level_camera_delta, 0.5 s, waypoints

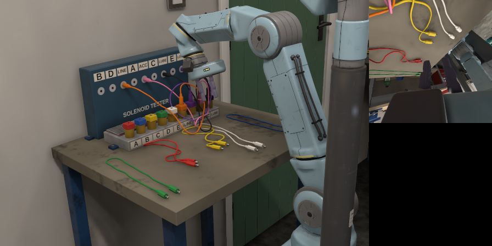R 41 365 1203, 24 91 -34, 97 -25 2, 22. Camera 504, -2 34 94, 100 5 0

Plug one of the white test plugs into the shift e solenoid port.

R565558467446431507500
